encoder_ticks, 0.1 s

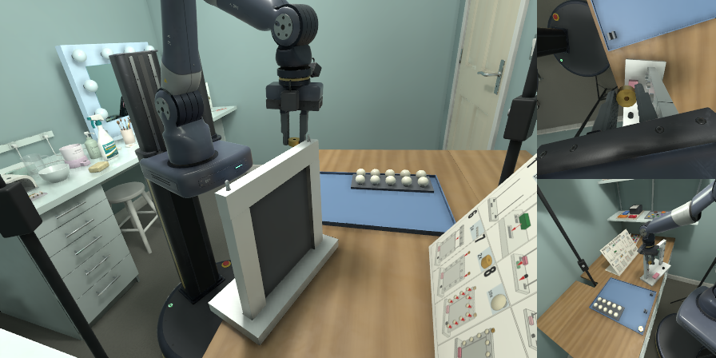R joints -6 27 91 1 67 -109, 456 45 263, -10 0 -99, 91 41 -9, 26. Torso joints 580. Base. Camera 843 -413 454, -66 62 -43, 72 68 -12
1979,2358,3087,2055,2814,812,26,580,0,0,2048

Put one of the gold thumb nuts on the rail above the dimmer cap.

2051,2327,3077,2053,2850,781,0,580,0,0,2048
